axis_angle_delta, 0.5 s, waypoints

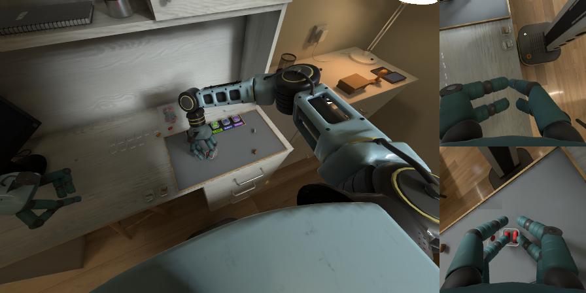R 415 -84 43, -45 0 -89, 48 85 -24, 12, tips 19 -14 131, 19 14 131, -19 14 131, -19 -14 131. L 347 295 163, -7 -41 -91, -98 18 0, 0, tips 1 0 132, 19 -13 105, -19 -13 106, -19 12 105. Base. Head -22 57. Camera 118 -25 562, 50 -20 -84, -37 -93 0

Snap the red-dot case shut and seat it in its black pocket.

right position: 0.9 0.8 4.2; rotation: 0.24 0.03 -0.97 26.1; gripper: 4.3; thumb: 0.0 -1.5 0.0; index: 0.0 1.6 0.0; middle: 0.0 1.5 0.0; ring: 0.0 -1.5 0.0
left position: 0.0 0.0 0.0; thumb: 0.0 0.0 0.0; index: 0.0 0.0 0.0; middle: 0.0 0.0 0.0; ring: 0.0 0.0 0.1
base: 0.0 0.0 0.0
